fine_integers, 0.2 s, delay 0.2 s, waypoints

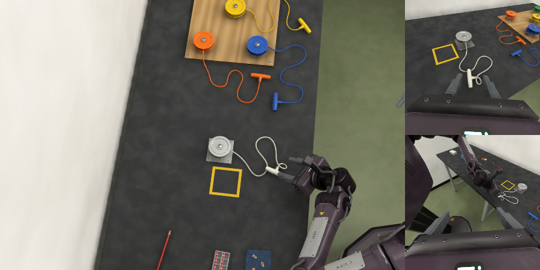R 320 -56 317, -11 77 -63, 99 17 2, 110. L 482 235 81, 74 21 -64, 27 -96 0, 48. Camera 53 776 1854, 35 -21 -91, -61 -79 -5
32039,-5640,31684,-15191,-18161,-7522,11000,48240,23512,8131,-27218,-3669,-12677,4802

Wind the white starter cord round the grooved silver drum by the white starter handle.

32037,-5672,31683,-15189,-18166,-7530,11000,49172,23697,4025,-27291,-3707,-12684,3102
